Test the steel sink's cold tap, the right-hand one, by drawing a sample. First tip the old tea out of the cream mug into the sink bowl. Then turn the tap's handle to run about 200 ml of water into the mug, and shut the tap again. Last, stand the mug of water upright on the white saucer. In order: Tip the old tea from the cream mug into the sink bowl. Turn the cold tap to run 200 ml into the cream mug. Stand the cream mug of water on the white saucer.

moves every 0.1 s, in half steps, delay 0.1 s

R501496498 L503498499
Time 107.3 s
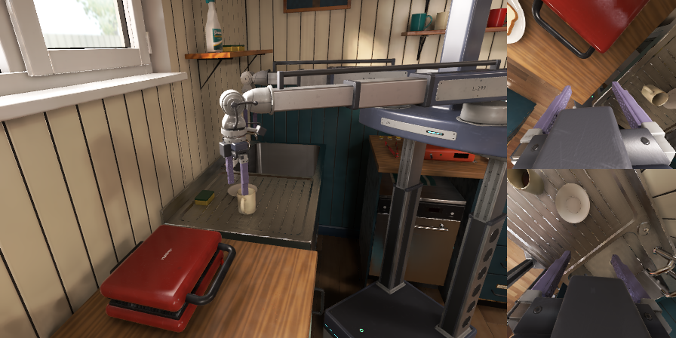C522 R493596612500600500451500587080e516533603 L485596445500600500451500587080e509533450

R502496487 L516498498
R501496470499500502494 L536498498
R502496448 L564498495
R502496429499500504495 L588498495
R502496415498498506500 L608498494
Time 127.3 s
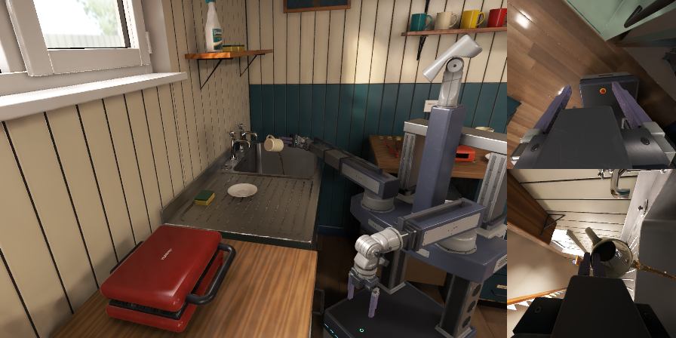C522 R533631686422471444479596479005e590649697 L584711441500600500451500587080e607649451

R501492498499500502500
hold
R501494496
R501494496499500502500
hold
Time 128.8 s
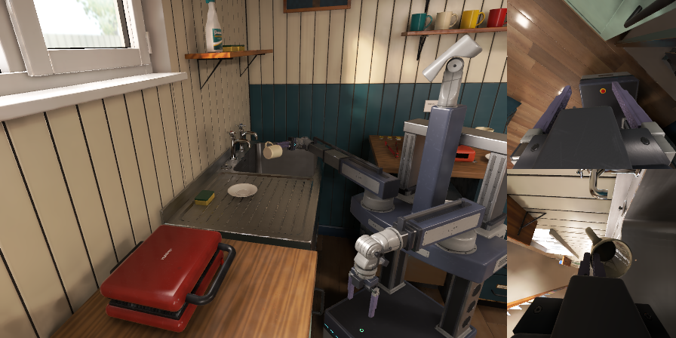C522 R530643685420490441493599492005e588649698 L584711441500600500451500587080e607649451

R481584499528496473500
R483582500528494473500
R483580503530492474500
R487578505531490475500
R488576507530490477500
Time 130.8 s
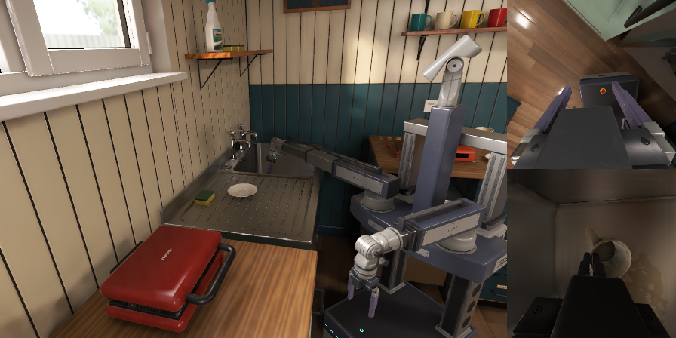C522 R515705705473589464522542588005e545649706 L584711441500600500451500587080e608649451

R471516553532476495500
R469512556533476498500
R467508560533476498500
R467504555529478500500
R470502547526480501500
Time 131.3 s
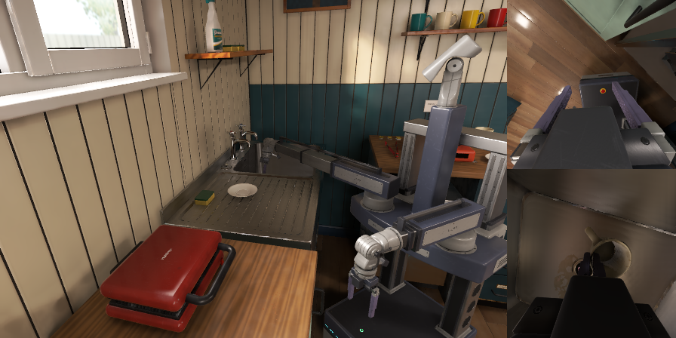C522 R509710718482597484504517598005e534649707 L584711441500600500451500587080e608649451

R478498536521484502500
R485496526516488501500
R491496513
R497494505504498501500
R500494500503500499500
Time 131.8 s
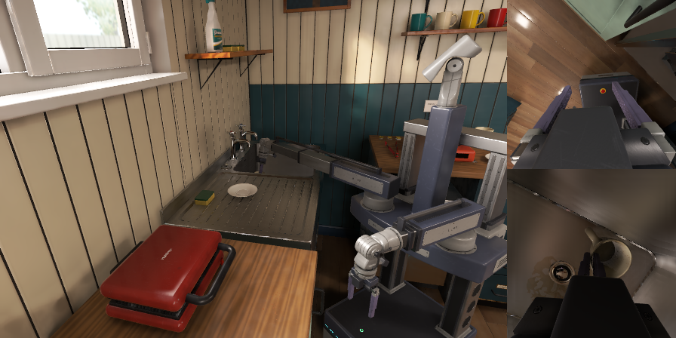C522 R503711726483598497491502600005e529649708 L584711441500600500451500587080e608649451

hold
hold
hold
hold
hold
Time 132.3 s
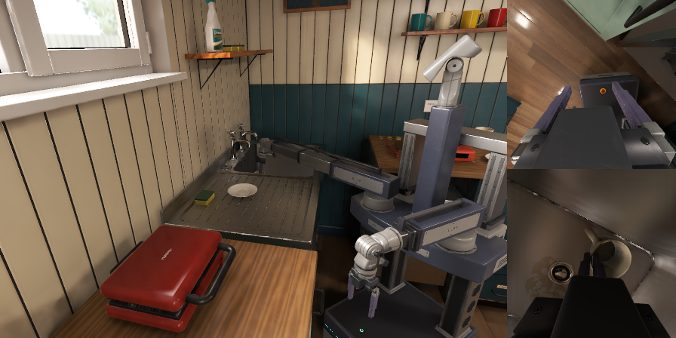C522 R503711727483599498491501600005e529649708 L584711441500600500451500587080e608649451

hold
hold
hold
hold
R501502498e500508500 L501506498e500508500
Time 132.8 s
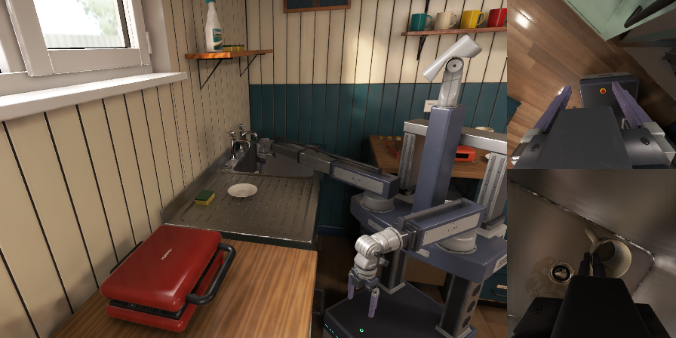C522 R503711727483599498491501600005e529649708 L584711441500600500451500587080e608649451

R501514498e498520499 L501520498e500520500
R499528497e498534499 L501532498e500534500
R499528497e500534500 L501534498e500534500
R498516499e497522501 Le500522500
hold
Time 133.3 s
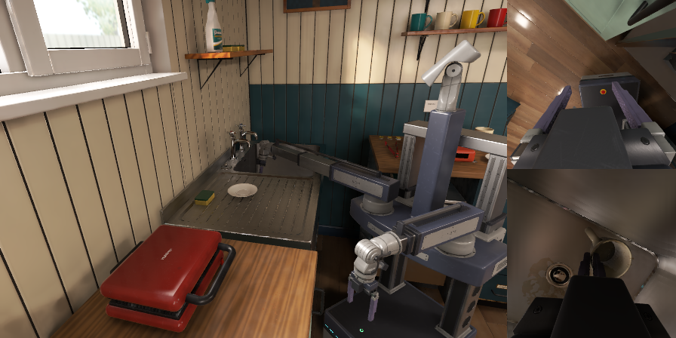C522 R503716726483599498491501600005e528654707 L585716441500600500451500587080e608654451

L498500499
hold
hold
R501496498 L501500498
hold
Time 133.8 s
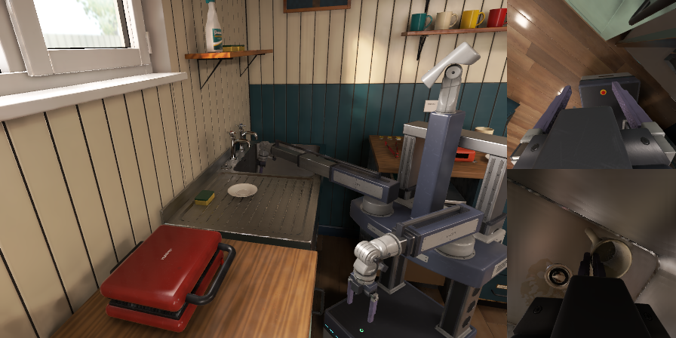C522 R503717727483599498491501600005e528655707 L584717441500600500451500587080e607655451

hold
R501498498500500500527
hold
hold
hold
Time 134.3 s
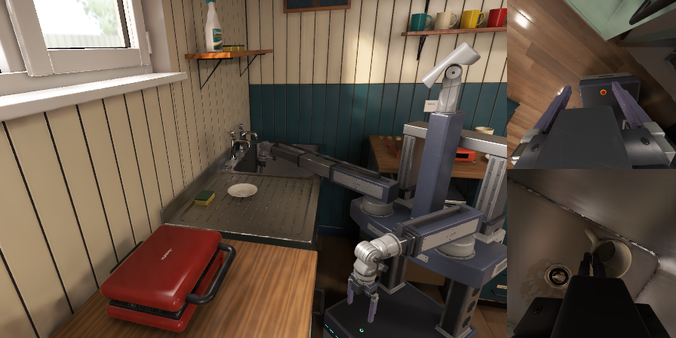C522 R503717726483599498491500600005e528655707 L584717441500600500451500587080e608655451

hold
hold
hold
hold
R500496500
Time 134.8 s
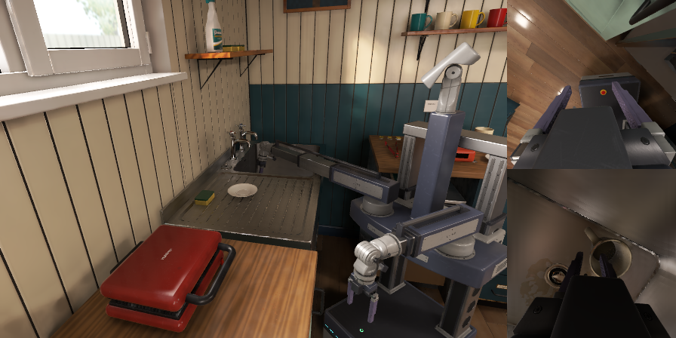C522 R503717727483599498491501600032e528655707 L584717441500600500451500587080e608655451

R500492500500500507500
R502488501500500517500
R503482499499500526500
R503476499498500532500
R501470498496502538500
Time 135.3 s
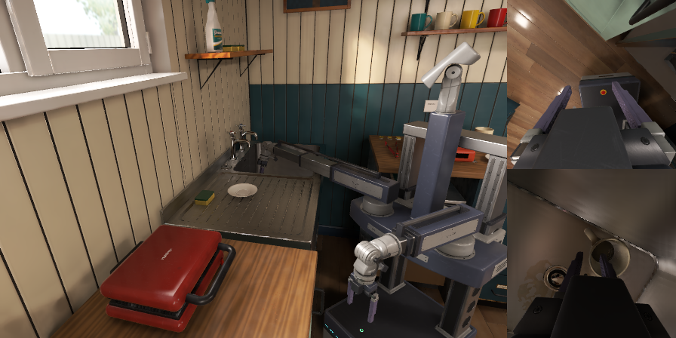C522 R503715727475597498491500600032e534655708 L584717441500600500451500587080e608655451

R504464501497506539500
R511460505499514538500
R516460508501522534497
R521460512500528532500
R523460513501528530500
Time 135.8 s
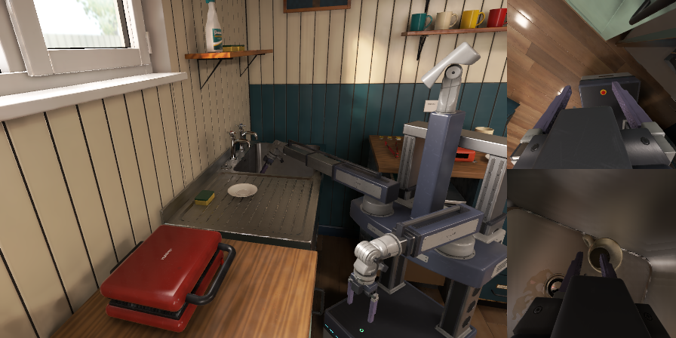C522 R505708728447585500499500600032e551655706 L584717441500600500451500587080e608655451

R523458516503530528500
R523456516504530529500
R524454514505528528500
R523456513508524524500
R518464510507520519500
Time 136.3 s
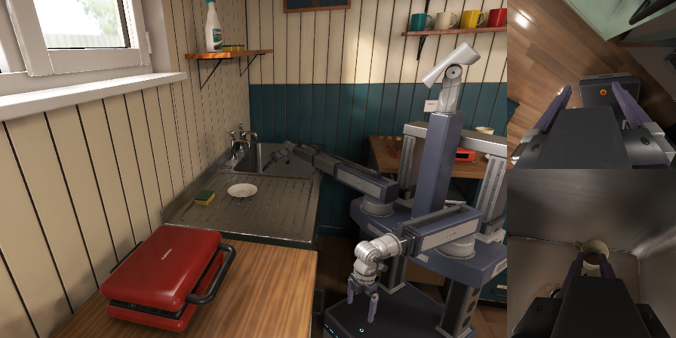C522 R511699732431570516523500597029e565655699 L584717441500600500451500587080e607655451

R514472507504516515500
R507482504503510509500
R503490502
hold
hold
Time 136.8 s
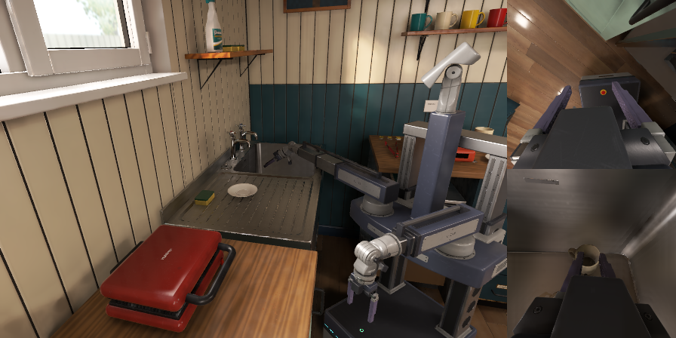C522 R513694734426562527534500594029e571655694 L584717441500600500451500587080e607655451

R499496497
R499492497 L501496498
R499484497e500488500 L501488498e501488498
R499474497e500478500 L501476498e501478498
R501464498e500466500 L499466497e500466500
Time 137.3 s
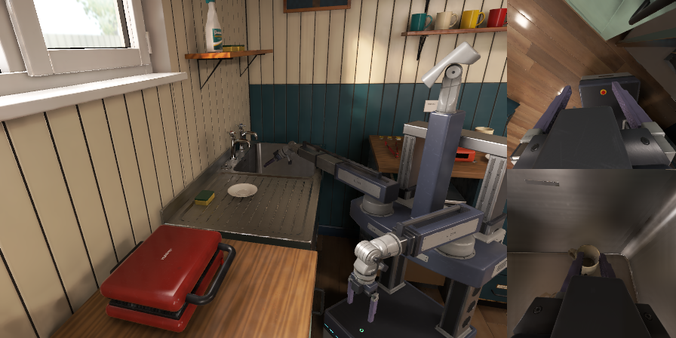C522 R513693734426561527534500594029e571654694 L585716441500600500451500587080e608654451

R501454498e500458500 L498456499e500458500
R501446498e503452499 L498448499e500452500
R499438497e504448498 L501440498e500448500
R499434497e505450496 L501436498e501450498
R501434498e504450498 L501436498e501450498
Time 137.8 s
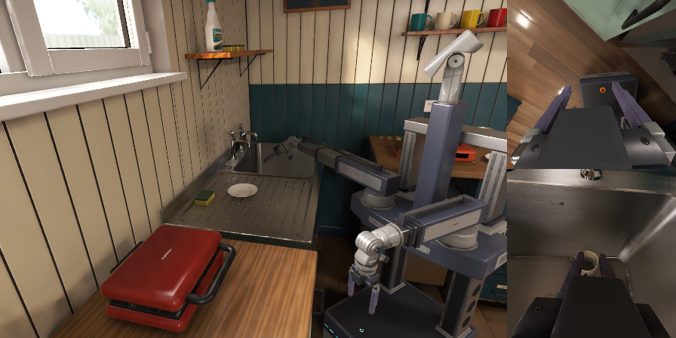C522 R513683734426561527534500594029e571644694 L584706441500600500451500587080e607644451

R501436498e504450498 L499434497e500450500
R501440498e501450498 L499436497e500450500
R499442497e500450500 L501436498e500450500
R499438497e500450500 L501434498e502450501
R499438497e501450498 L500434500e500450500
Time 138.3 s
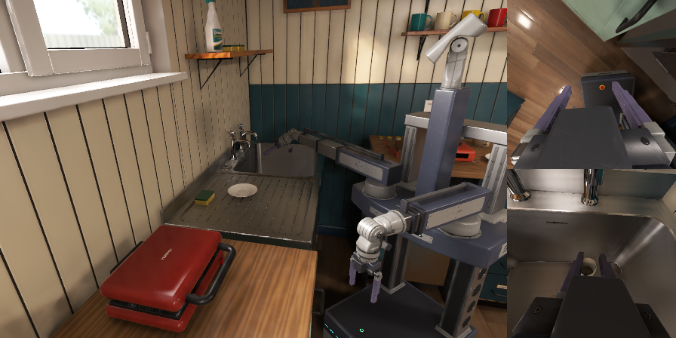C522 R513669734425560527534500594029e571631694 L584694441500600500451500587080e608631451

R501438498e501450498 L498434499e500450500
R501440498e500450500 L499434497e500450500
R499440497e500450500 L499434497e501450498
R499440497e500450500 L501434498e501450498
R499440497e500450500 L501434498e502450501
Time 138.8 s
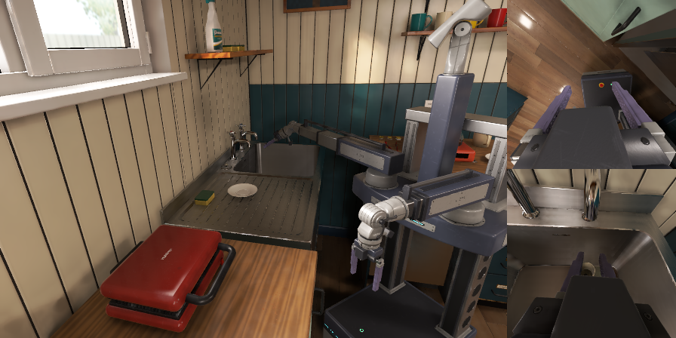C522 R513657734425560527534500594029e572619694 L584681441500600500451500587080e607619451

R501440498e500450500 L501436498e503450499
R501442498e500450500 L499436497e501450498
R501440498e500450500 L499436497e500450500
R499440497e500450500 L501436498e500450500
R499440497e500450500 L501436498e502450501
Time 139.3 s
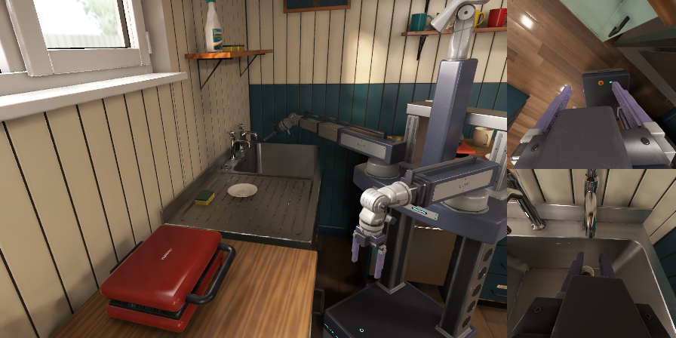C522 R513644734425560527534500594029e571606694 L584669441500600500451500587080e607606451

R499440497e500450500 L501436498e500450500
R499440497e500450500 L499434497e500450500
R499442497e500450500 L499438497e500450500
R501444498e499450502 L499440497e500450500
R501450498e496450502 L501446498e500450500
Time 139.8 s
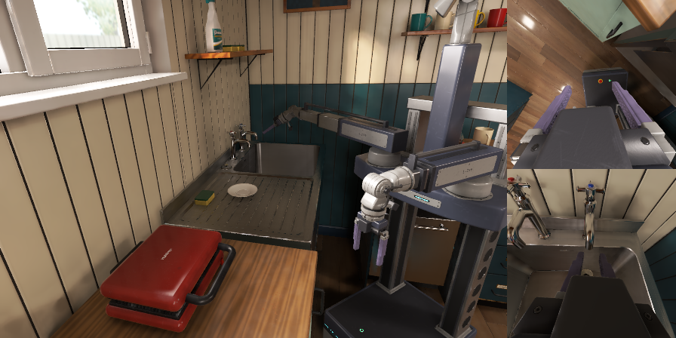C522 R513632734425560527534500594029e571594694 L584656441500600500451500587080e608594451

R501460498e496458502 L501456498e500458500
R499472497e497472501 L501470498e500472500
R499484497e500486500 L499486497e500486500
hold
hold
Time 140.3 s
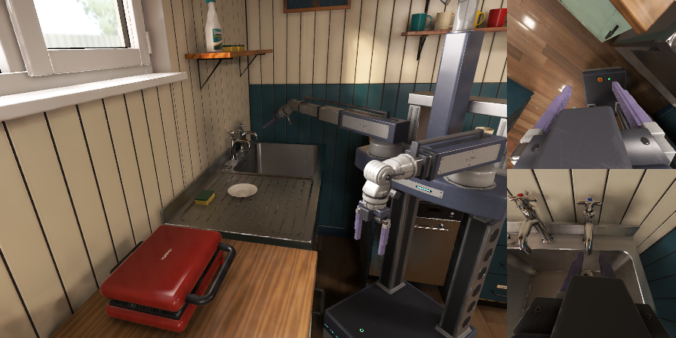C522 R513624734426562527534500594029e571585694 L585648441500600500451500587080e608585451

hold
R479496503
R454496507503496499500
R425496514504494498500
R412496520506492499500
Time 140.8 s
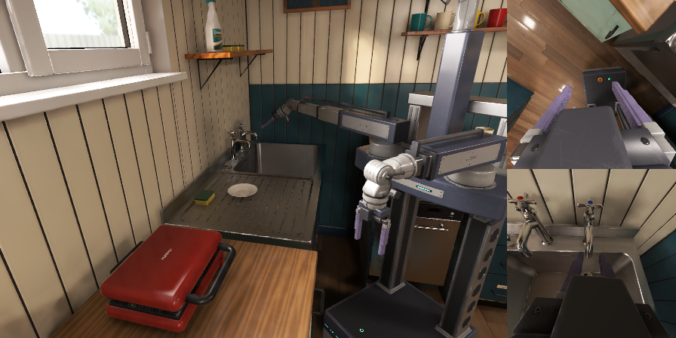C522 R510624734426561526533499594029e567585695 L585648441500600500451500587080e608585451

R409496520506492499500
R415496522506494499500
R426496517503496499500
R432496514503498499500
R438496513
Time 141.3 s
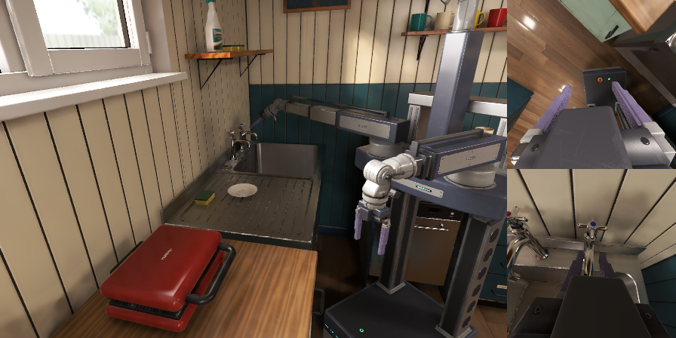C522 R490624740425562525528496596029e550585703 L584648441500600500451500587080e608585451

R446496512
R468496508
R486496500
hold
R501494498500500500471
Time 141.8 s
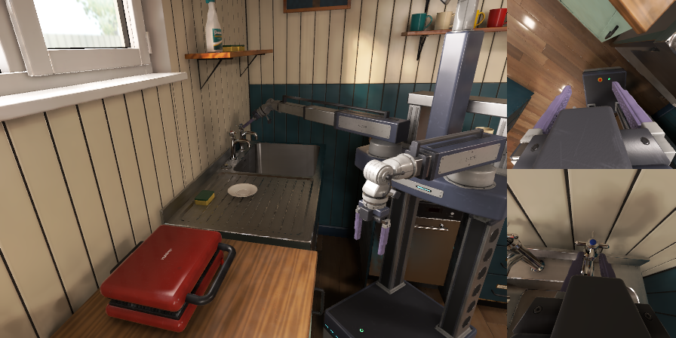C522 R479624743425562525528495596029e540585706 L584648441500600500451500587080e608585451

R501496498
hold
hold
hold
hold
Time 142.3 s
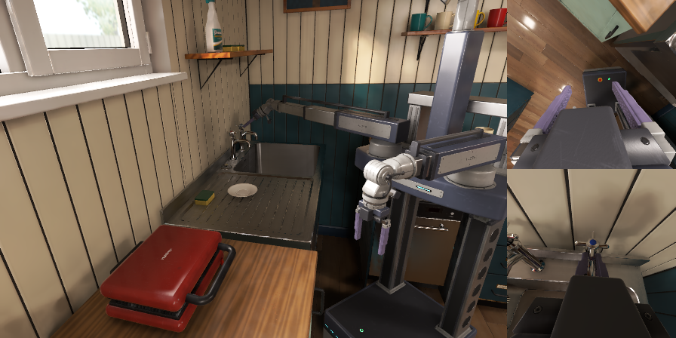C522 R479624743425562525528495596010e540585706 L585648441500600500451500587080e608585451

hold
hold
R501496498506492499500
R501496498512484496500
R502496501522476493500
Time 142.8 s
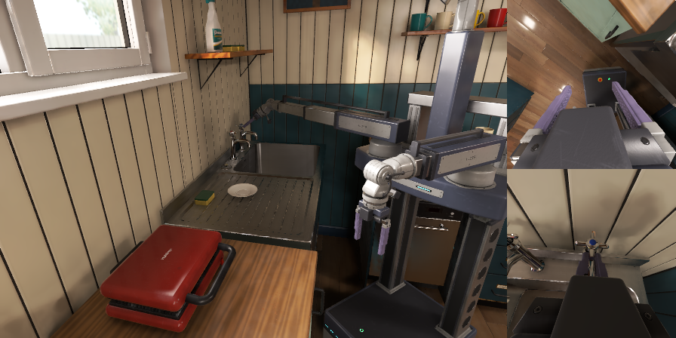C522 R479624743425562524527494596010e540585706 L585648441500600500451500587080e608585451

R501496503526472494500
R502496504527470492500
R501496503527470492500
R499496504529470493500
R499496504529470493500
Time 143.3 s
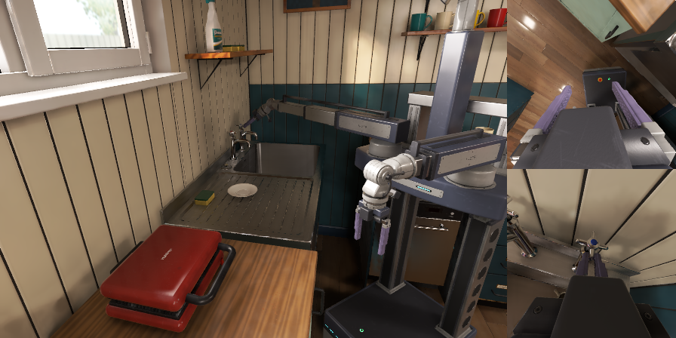C522 R479624744424562521506475597010e540585709 L585648441500600500451500587080e608585451

R499496504528468495500
R499496504528470495500
R498496503528470495500
R498496503528470495500
R497496505528468495500
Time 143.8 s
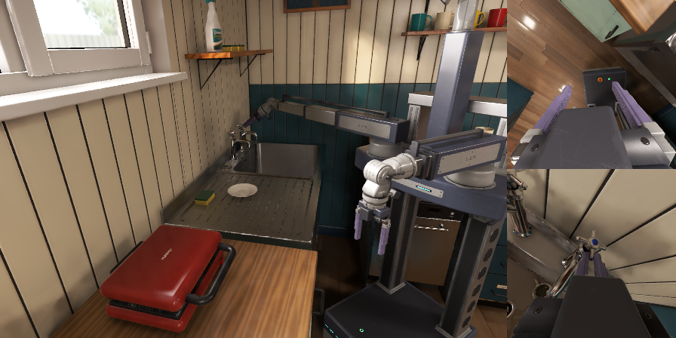C522 R479624746423562517483454587010e541585713 L585647441500600500451500587080e608585451

R497496505528470495500
R497496505525472495500
R496496502519478496500
R497498501512484496500
hold
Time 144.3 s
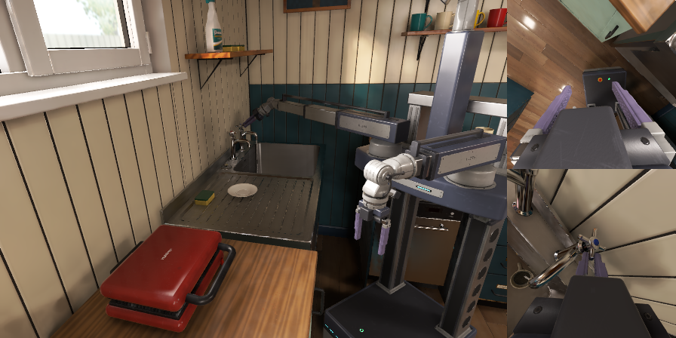C522 R479624748422561513464440571011e541585718 L585648441500600500451500587080e608585451

hold
hold
hold
hold
hold
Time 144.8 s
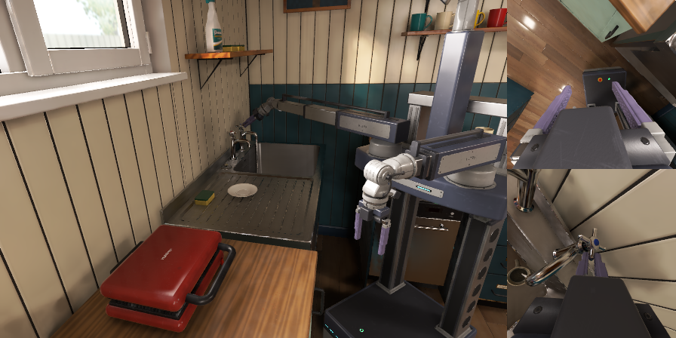C522 R479624748422561512462438569011e540585719 L585647441500600500451500587080e608585451

hold
hold
hold
hold
hold
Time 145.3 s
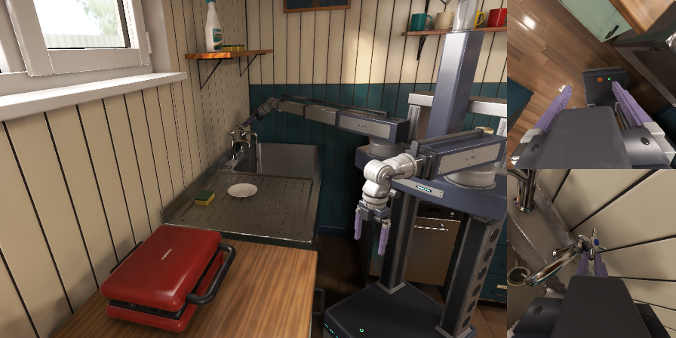C522 R479624748422561512462438569011e540585719 L585647441500600500451500587080e608585451

hold
hold
hold
hold
hold
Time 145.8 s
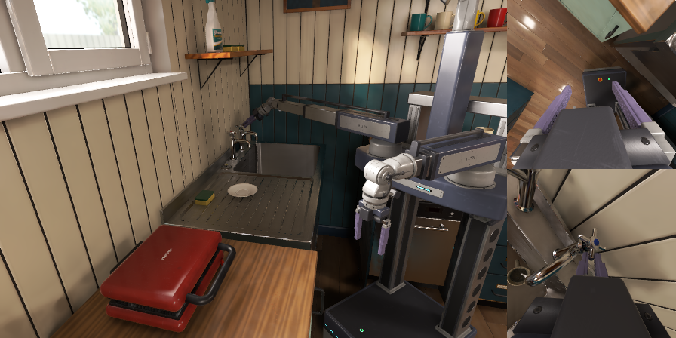C522 R479624748422561512462438569011e540585719 L585647441500600500451500587080e608585451

hold
hold
hold
hold
hold
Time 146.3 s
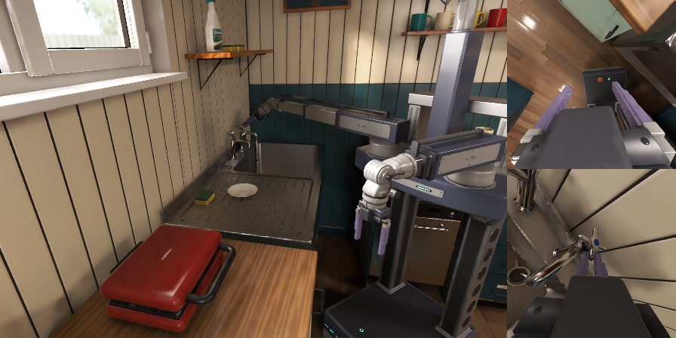C522 R479624748422561512462438569011e540585719 L585647441500600500451500587080e608585451

hold
hold
hold
hold
hold
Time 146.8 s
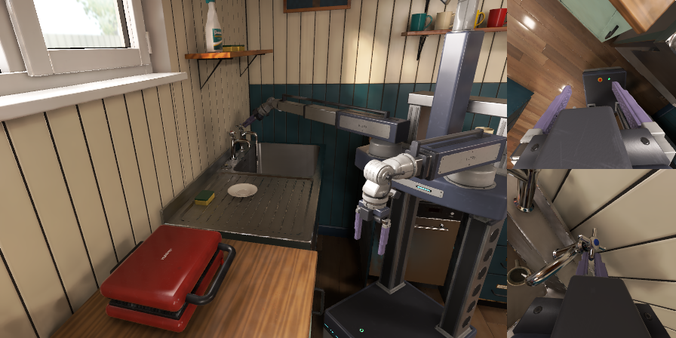C522 R479624748422561512462438569011e540585719 L585647441500600500451500587080e608585451

hold
hold
hold
hold
hold
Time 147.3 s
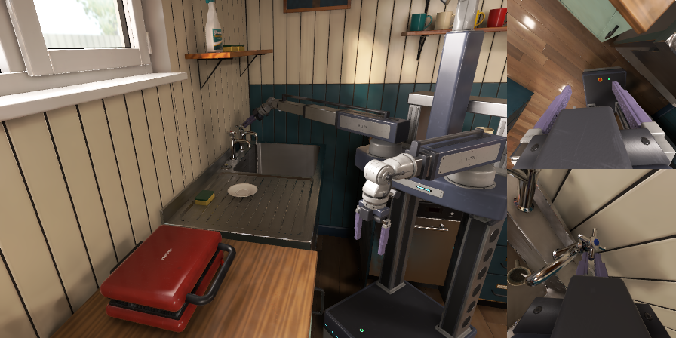C522 R479624748422561512462438569011e540585719 L585647441500600500451500587080e608585451

hold
hold
hold
hold
hold
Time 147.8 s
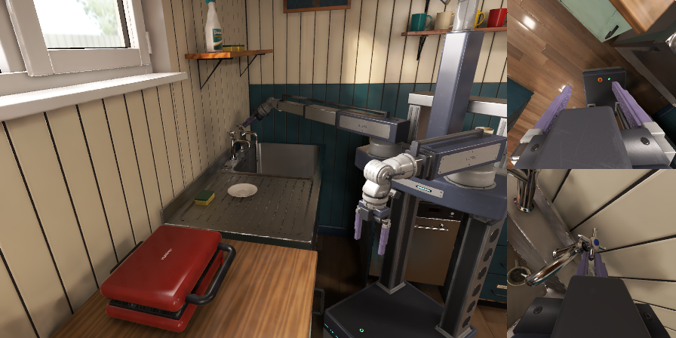C522 R479624748422561512462438569011e540585719 L585647441500600500451500587080e608585451

hold
hold
hold
hold
hold
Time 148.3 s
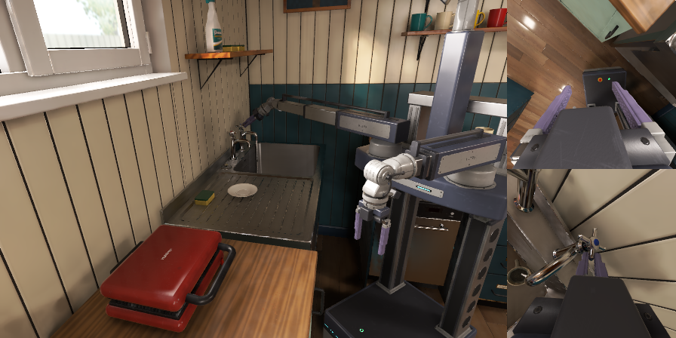C522 R479624748422561512462438569011e540585719 L585647441500600500451500587080e608585451

hold
hold
hold
hold
hold
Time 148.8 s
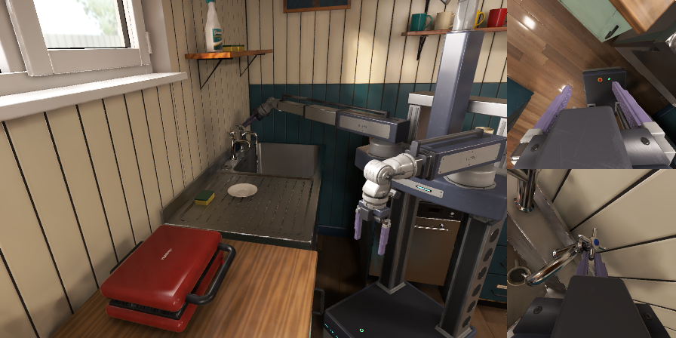C522 R479624748422561512462438569011e540585719 L585647441500600500451500587080e608585451

hold
hold
hold
hold
hold
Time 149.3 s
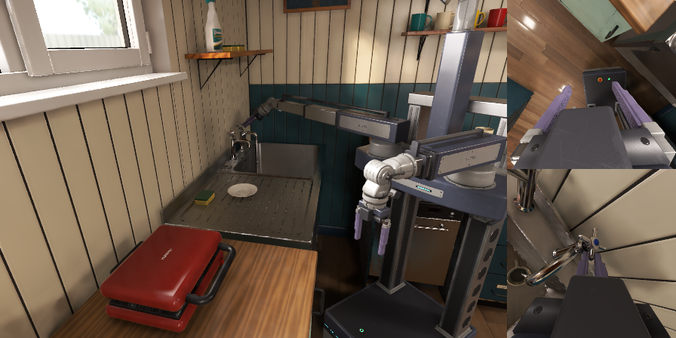C522 R479624748422561512462438569011e540585719 L585647441500600500451500587080e608585451

hold
hold
hold
hold
hold
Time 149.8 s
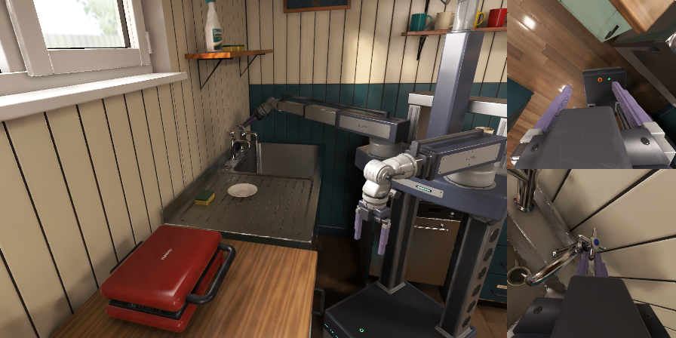C522 R479624748422561512462438569011e540585719 L585647441500600500451500587080e608585451

hold
hold
hold
hold
hold
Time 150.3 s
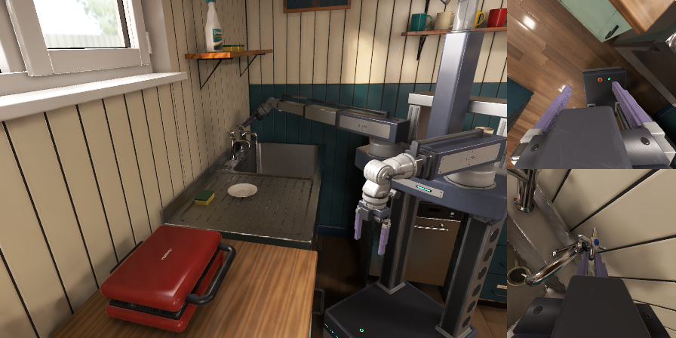C522 R479624748422561512462438569011e540585719 L585647441500600500451500587080e608585451

hold
hold
hold
hold
R499498497500500500500
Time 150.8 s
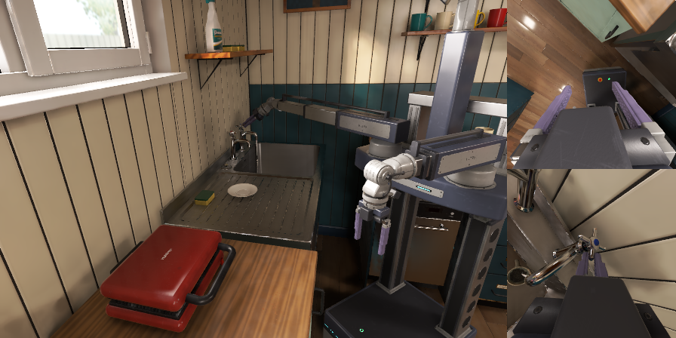C522 R479624748422561512462438569011e540585719 L585647441500600500451500587080e608585451

R499498494494506501500
R499498494487514501500
R500498490480522501500
R502498487476526503500
R501498484471530504500
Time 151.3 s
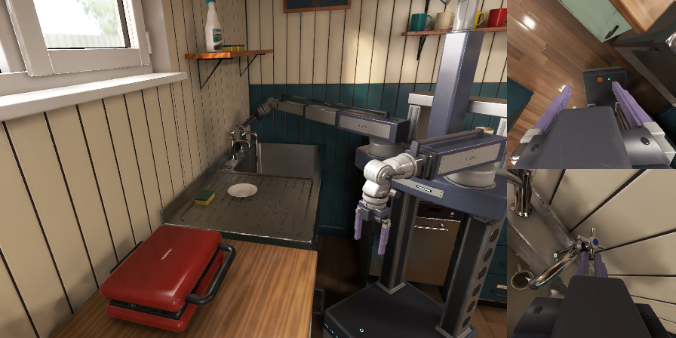C522 R479624748423562514468442575010e540585717 L585647441500600500451500587080e608585451

R501498484468530508500 L498500499
R500498486468530508500
R500496486468530508500
R500496486468530508500
R498496484470530509500
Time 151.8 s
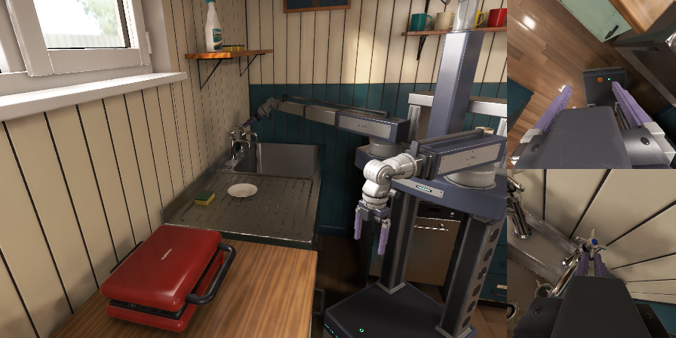C522 R479624746424562519490460591010e540585712 L584647441500600500451500587080e607585451

R497494486470530509500
R497494486469530510500
R497494486467530509500
R496494488469530510500
R496494488469528510500
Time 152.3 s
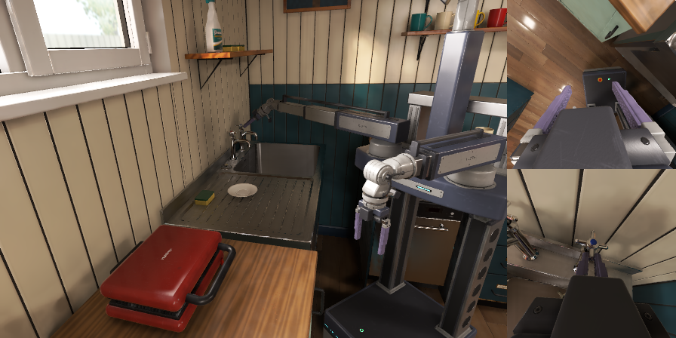C522 R479624744425562522515483597010e540585708 L584647441500600500451500587080e607585451

R496494488469528510500
R495494489469526510500
R497496491474522509500
R498496489478518507500
R498496489485516504500
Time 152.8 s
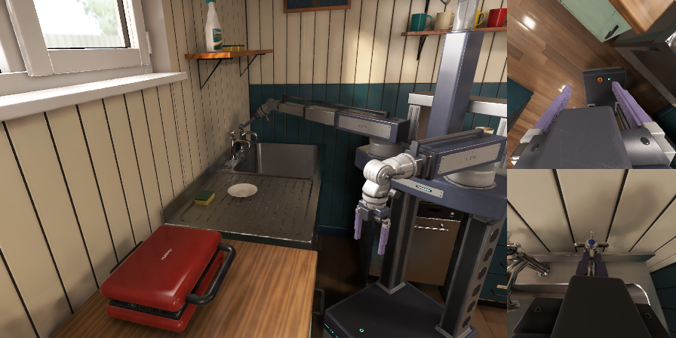C522 R479624743425562523534507594011e540585707 L585647441500600500451500587080e607585451

R498496489491510503500
hold
hold
R497496491497502501516
hold
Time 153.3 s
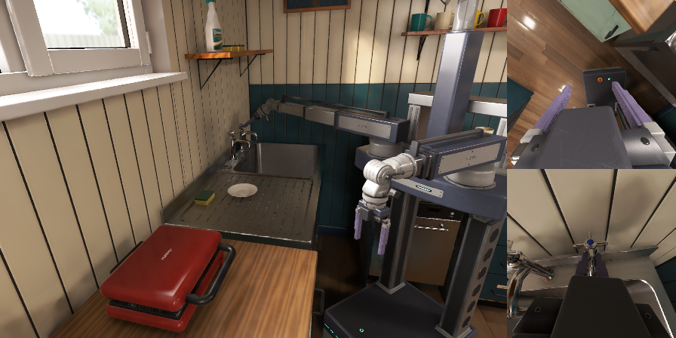C522 R479624742425562524540513591012e540585706 L585647441500600500451500587080e608585451

hold
hold
hold
hold
R503496499
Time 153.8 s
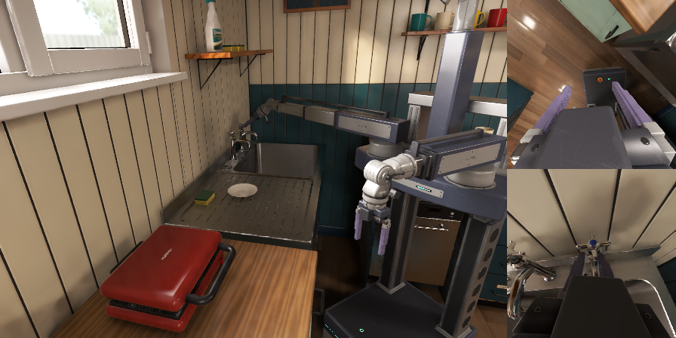C522 R478624741425562524540514590028e539585705 L584648441500600500451500587080e608585450

hold
R508496496503498499500
R517496490507494497500
R532496485515490496500
R547496484521484495500
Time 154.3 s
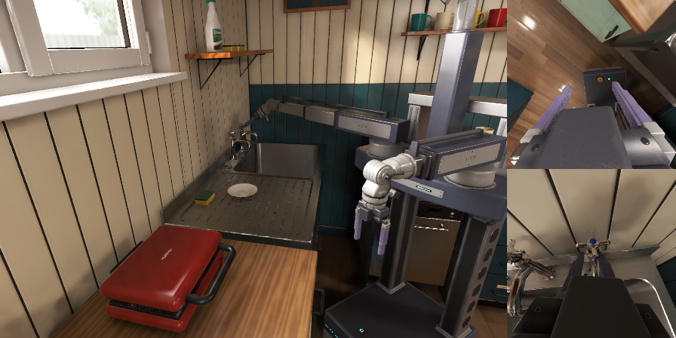C522 R480624741425562524539513591028e540585705 L584648441500600500451500587080e607585451

R567496483522484493500
R586496481515488496500
R598496477508496498503
R606496473500504500500
R596496473497506501504
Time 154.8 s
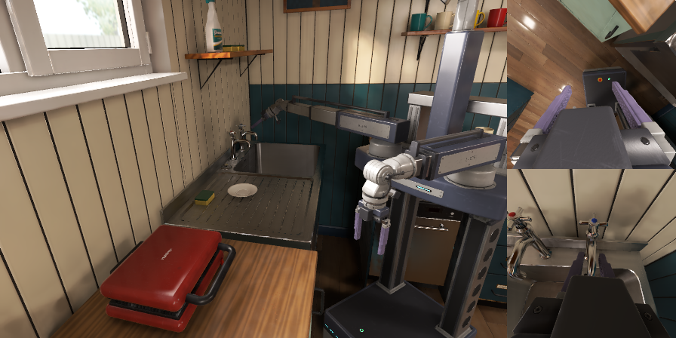C522 R496624737425562525531499595028e556585699 L584648441500600500451500587080e607585451

R581498477496508502500
R553498485
R526498491
hold
hold
